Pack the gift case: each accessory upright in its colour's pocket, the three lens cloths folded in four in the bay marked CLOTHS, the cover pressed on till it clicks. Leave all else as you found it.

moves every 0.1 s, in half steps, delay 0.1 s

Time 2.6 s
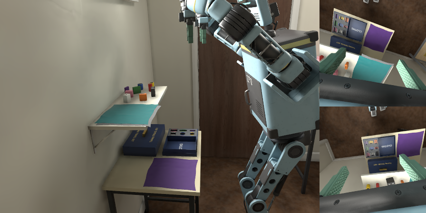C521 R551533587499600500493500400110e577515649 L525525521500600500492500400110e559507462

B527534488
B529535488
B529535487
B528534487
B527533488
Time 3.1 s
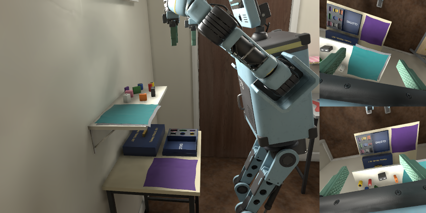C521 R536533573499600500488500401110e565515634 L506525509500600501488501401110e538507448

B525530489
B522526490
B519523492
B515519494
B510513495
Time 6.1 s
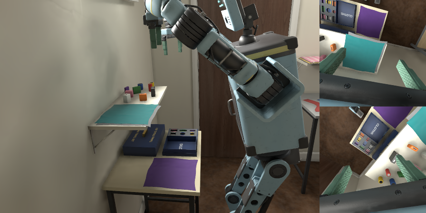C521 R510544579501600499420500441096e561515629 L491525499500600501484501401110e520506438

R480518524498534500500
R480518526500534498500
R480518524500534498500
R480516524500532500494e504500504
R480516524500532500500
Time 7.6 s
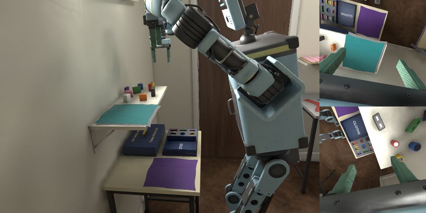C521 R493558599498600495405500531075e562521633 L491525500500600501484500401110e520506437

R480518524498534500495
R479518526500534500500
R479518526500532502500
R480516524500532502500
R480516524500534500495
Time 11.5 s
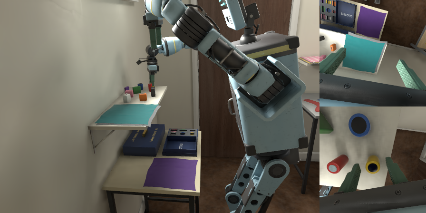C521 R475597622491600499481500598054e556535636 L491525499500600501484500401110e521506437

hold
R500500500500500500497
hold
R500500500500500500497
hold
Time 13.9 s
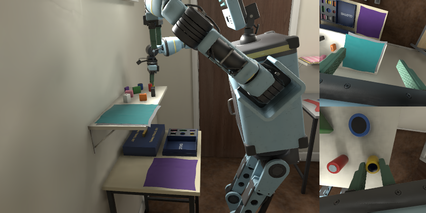C521 R475596622491600499482500598028e556535636 L491525499500600501484500401110e521506437

R500470500
R500460500
R504444498500502500500
R513436493500504498500
R540444482500508498500
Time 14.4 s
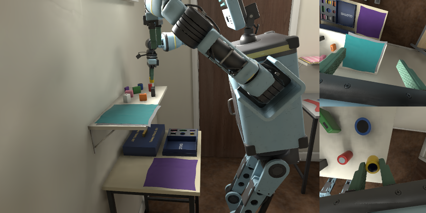C521 R476586621491600499483500598028e556532635 L491525499500600501484500401110e521506437

R569462471500512500500
R585482467500516500500e570482533
R591498465500516500500
R593506463500518498500
R591508463500518498500
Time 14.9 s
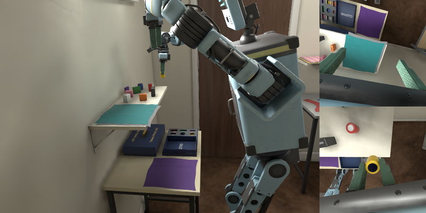C521 R496579613491600500495499600028e571527642 L491525499500600501484501401110e520506438

R591516463498516498500e554530533
R589524463498516498500
R583540468500516498500
R575554470500514498500
R564570476500510498500
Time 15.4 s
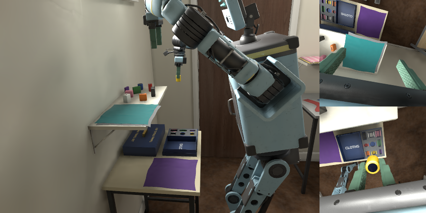C521 R522588603491600501512500599028e586535651 L491525499500600501484501401110e520506438

R550580481500508500500
R537590486498506500500
R527594491
R518594494e499542508
R512596497e492542505
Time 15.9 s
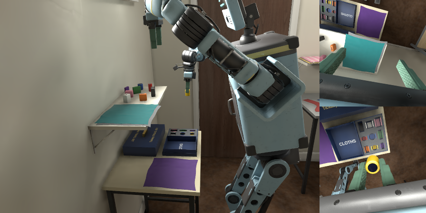C521 R531609600491600501516500599028e589544654 L491525499500600501484501401110e520506438

R510598499e490546503
R510596499e488546501
R510598499500502500500
R510598497e482542498
R510596497
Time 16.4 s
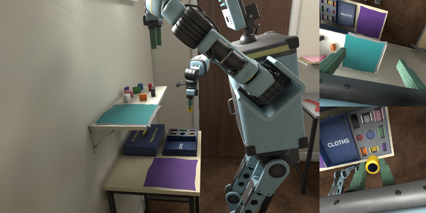C521 R534639599491600502517500599028e585558654 L491525499500600501484500401110e521506437

R508594499
R506586499e481540494
R504574498e483540494
R502558500
R502546500
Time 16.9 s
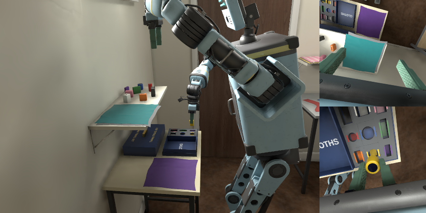C521 R536662599491600501517500599028e579569652 L491525499500600500484500401110e520506438

R500538500
R502536500
R500526500
R500518500
R500510500
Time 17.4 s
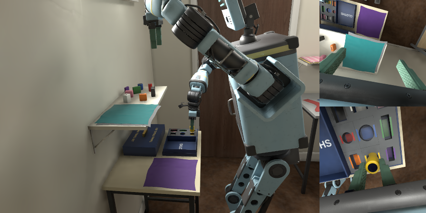C521 R536670599491600502517500599028e577572651 L491525499500600501484500401110e520506438

hold
hold
R500502500
R500506500
R500510498
R498514498500498500500
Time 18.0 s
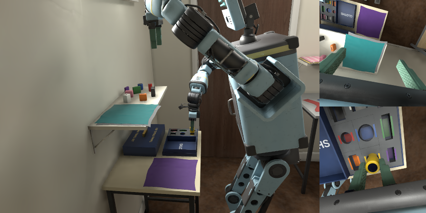C521 R536672599491600502517500599028e576573651 L491525499500600501484500401110e520506438

R498516500
R500516500
R502516500
R500516500
R500512500e489502495
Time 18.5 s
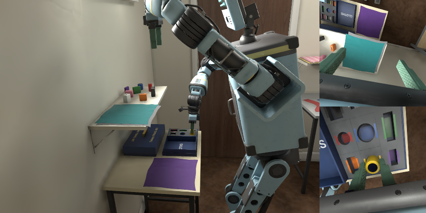C521 R536676599491600502516500599028e574576649 L491525499500600501484500401110e520506438

R500508500
hold
hold
hold
R500500500500500500508
hold
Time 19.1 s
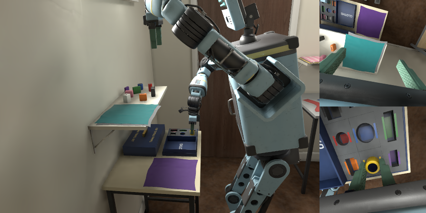C521 R536677599491600501516500599028e573575649 L491525499500600501484500401110e520506438

hold
hold
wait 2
R500492500
R500484500
R500476500
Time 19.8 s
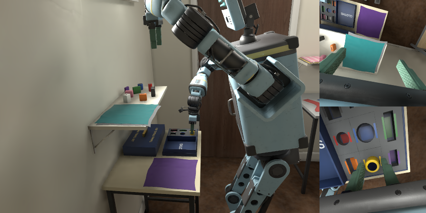C521 R536676599491600501516500599036e574575649 L491525499500600501484500401110e520506438

R500466500
R500456500
R498444500500496500500
R496430500502490500500
R492418499500486500500e519460510
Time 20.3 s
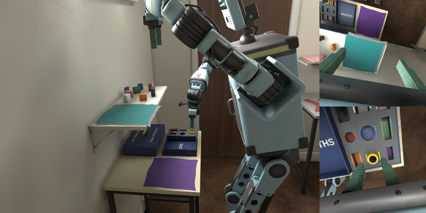C521 R535662599491600502512499599036e579569652 L491525499500600501484501401110e520506438

R490412499500482500500
R490410499500478500504
R490406499500476500500
R490406499500478498500
R488408499500478498500
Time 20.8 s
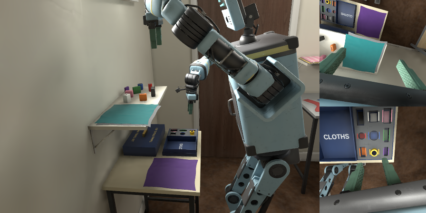C521 R533639599490600500495500600040e585561654 L491525499500600501484501401110e520506438

R488408499500478500500e512470501
R488408501500478500500e508468499
R488408501500478500504e504468498
R490408499500478500500
R488406499500478500500
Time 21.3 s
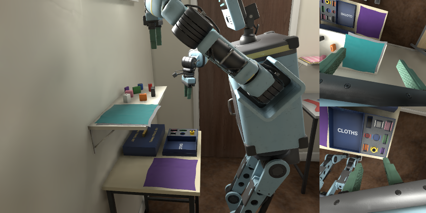C521 R529610598491600498471500596044e588551655 L491525499500600501484500401110e520506438

R484410500500476498500
R476412500500476500500
R464414502500474500500
R454420505500472500503e466458483
R440432506500470500500e458460480
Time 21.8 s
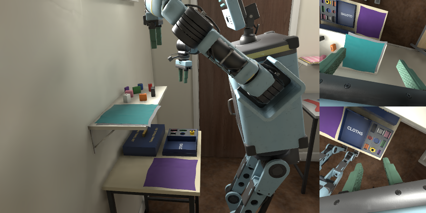C521 R523588599492600495451500587044e585545653 L491525499500600500484500401110e520506438

R428444507502470500500
R418460508500470500500
R413472511500472500500
R409486511500474502500
R407494511500474502500
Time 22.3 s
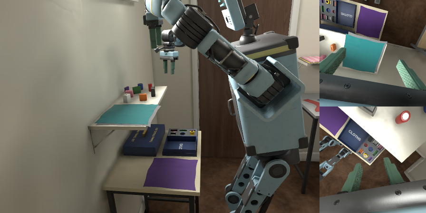C521 R499576601494600493427501569047e566537644 L491525499500600500484500401110e520506438

R407496513502474502500e436490458
R409500513502476502500e437492454
R419516510500478502500e441502458
R433536509500482502500
R459548508500490500500
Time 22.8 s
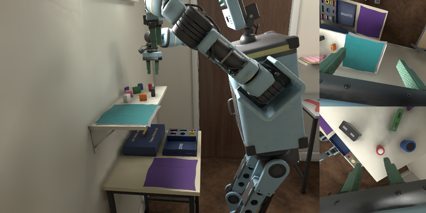C521 R476578604496600492414501551047e550537632 L491525499500600500484500401110e520506438

R480544504500496502500
R494534503
R500522500
R500510500
R500504500
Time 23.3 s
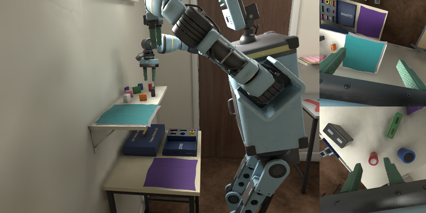C521 R474586604495600492413500549047e549540632 L491525499500600501484500401110e520506438

hold
hold
R500504500
R500510500
R498518500502498500500
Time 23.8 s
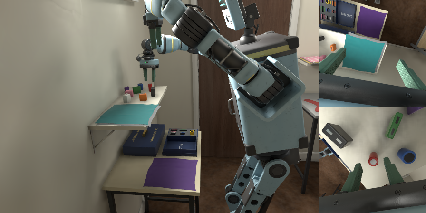C521 R474587604495600492413500549047e549541633 L491525499500600501484501401110e520506438

R498524500
R500528500
R500526500
R500520500
R500512500
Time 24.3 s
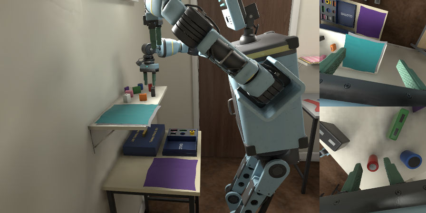C521 R473594604495600493413499549047e548544633 L491525499500600501484500401110e520506438

R500506500
hold
R500500500500500500497
hold
R500500502500500500497
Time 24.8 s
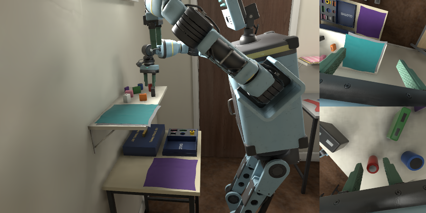C521 R473595604496600493413499549044e548544633 L491525499500600501484501401110e520506438

hold
R500500500500500500497
hold
R500500500500500500497
hold
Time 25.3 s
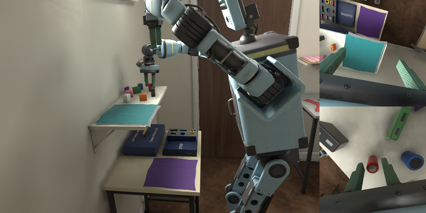C521 R473595604496600493413499549035e548544633 L491525499500600501484501401110e520506438

R500500500500500500497
hold
R500500500500500500497
hold
R500500500500500500497
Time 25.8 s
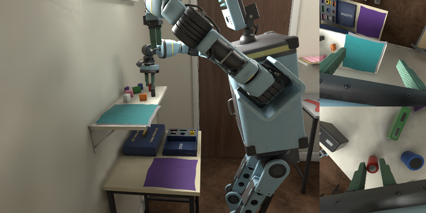C521 R473595604496600493413499549029e548544633 L491525499500600501484500401110e520506438

hold
R500500500500500500497
hold
R500500500500500500497
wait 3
R500492500
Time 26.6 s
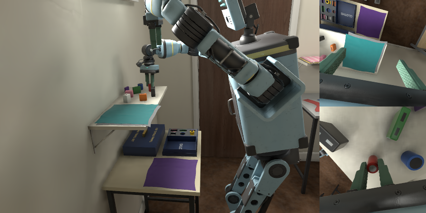C521 R473595604496600493413499549023e548544633 L491525499500600501484500401110e520506438

R500482500
R500470500
R500462498
R504446498
R514436495500496500500
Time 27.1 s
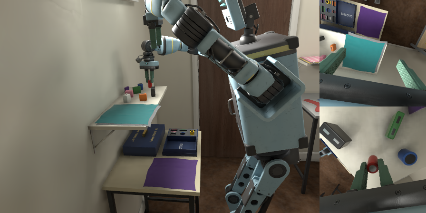C521 R474585604495600493413499549023e549540632 L491525499500600501484500401110e520506438

R541446486500490500500
R568462477500484500500e541480528
R584482472500480500500e552486535
R591500469500478500500
R591514467498476498500
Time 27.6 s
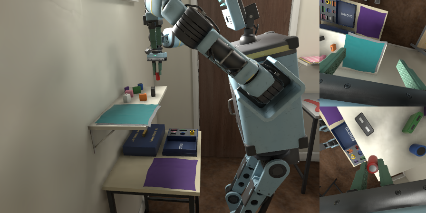C521 R489577599496600493407499537023e556536637 L491525499500600501484501401110e520506438

R589528469498478498500
R580546474500482498500
R570562477500484498500
R553578483498488498500
R539588486498492500500e522528516
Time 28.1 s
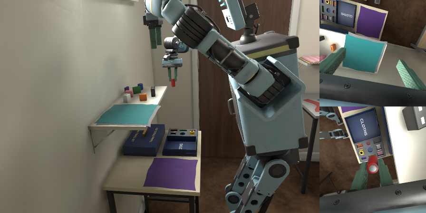C521 R512591591498600491402499519023e569544647 L491525499500600501484501401110e520506437

R525594491500494500500
R516594494
R510596497
R506596499
R506598499
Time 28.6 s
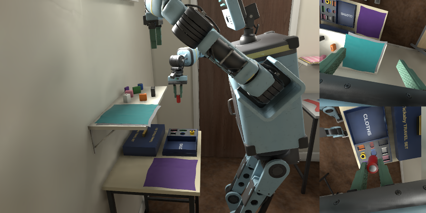C521 R516614590498600492401500516023e571551649 L491525499500600501484501401110e520506437

R506598499e492532499
R506596499e490530497
R504594500e487534495
R504596500e487538493
R504594500e485538491
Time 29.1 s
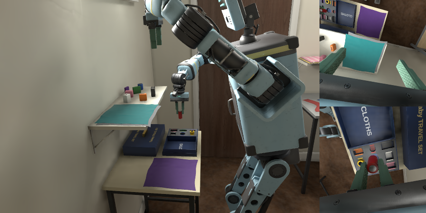C521 R517641590498600492401500516023e568561648 L491525499500600501484501401110e520506438

R504584498e485534489
R504574500e487532489
R500556500e489524491
R502548500
R500538500
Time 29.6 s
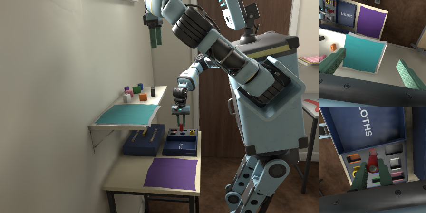C521 R518662590498600492401500516023e564570645 L491525499500600501484500401110e521506437

R500532500
R500526500
R500518500
R500510500
hold
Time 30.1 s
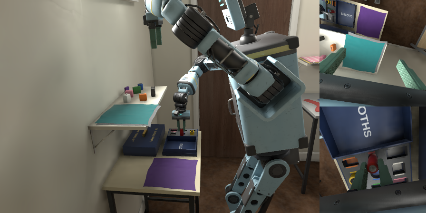C521 R518669590498600491401499516023e562574644 L491525499500600501484500401110e520506437

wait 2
R500502500
R500506500
R500510500
R500512500
R500516500
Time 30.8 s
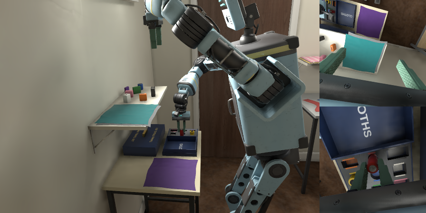C521 R518671590498600492401499516023e562575643 L491525499500600501484500401110e520506438

R500516500
R500516498
R500514498
R500512500
hold
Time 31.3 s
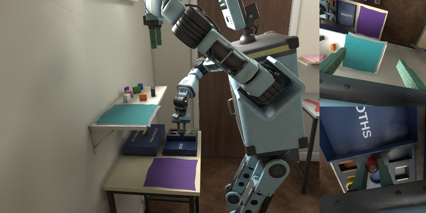C521 R518675589498600492401499516023e561578642 L491525499500600501484500401110e520506438

R500504500
hold
R500500500
hold
R500500500500502500508
R500500500
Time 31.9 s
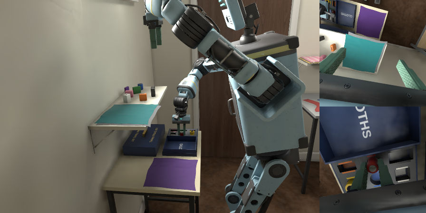C521 R518676589498600492401499516023e561578642 L491525499500600501484500401110e520506438

hold
hold
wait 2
R500492500
R500484500
R500474500
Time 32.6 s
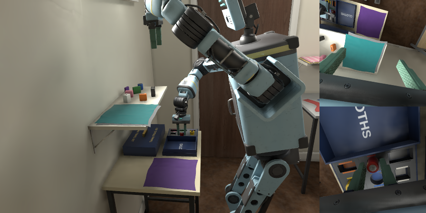C521 R518674589498600492401499517031e561577643 L491525499500600501484500401110e520506438

R500466500
R498452500e507472509
R500440502498502498503e511466513
R500426504498504498500e518462516
R501416506500508500507
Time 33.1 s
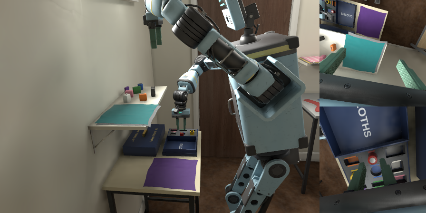C521 R518662590498600491402500518034e565569646 L491525499500600501484501401110e520506438

R497406506500510500500
R499406508498512500503
R499402508498512500500
R499404508498512500503
R499404508498512500500e523462508
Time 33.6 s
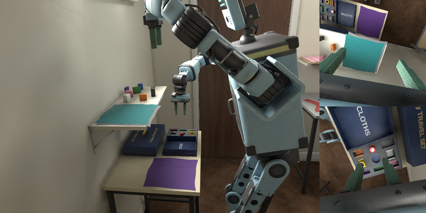C521 R518636592496599490404499528044e573560650 L491525499500600501484501401110e520506438

R499404508498512498504e519460506
R499406508500512498500
R499408506500512500503
R493402509498512500500
R491404511498512500500
